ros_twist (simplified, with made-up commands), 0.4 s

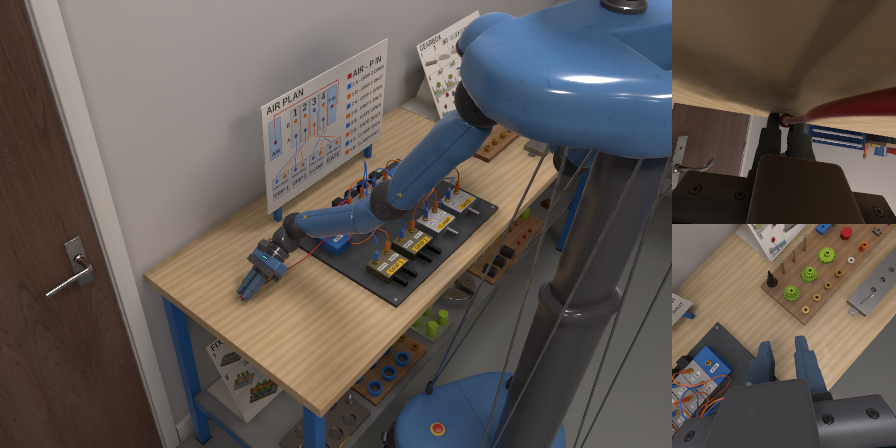R 571 -177 365, 56 -10 -82, -15 -99 2, 24. L 314 679 19, -34 76 -56, -91 -41 0, 11. Base. Camera -840 854 1279, 70 -26 -66, -33 -94 2

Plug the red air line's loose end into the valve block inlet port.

right_twist: {linear: {x: 0.000, y: 0.000, z: 0.000}, angular: {x: 0.00, y: 0.00, z: 0.00}}
right_gripper: {position: 0.024}
left_twist: {linear: {x: 0.035, y: -0.071, z: 0.155}, angular: {x: 0.04, y: -0.51, z: 0.35}}
left_gripper: {position: 0.000}
cmd_vel: {linear: {x: 0.000, y: 0.000}, angular: {z: 0.000}}
